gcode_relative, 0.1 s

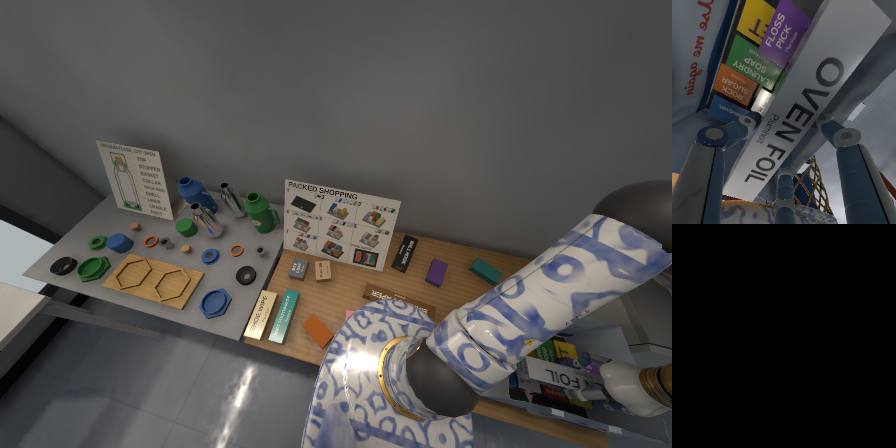R 142 -393 201, -1 1 -100, -100 -1 1, 58, tips 0 -38 151, 31 20 153, -30 20 153. Base. Camera 9 169 848, 55 15 -82, 26 -97 0

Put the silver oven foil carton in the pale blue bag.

G91 G1 X-1.6 Y-0.3 Z-7.9 A0.0 B0.0 C0.0 S43.4
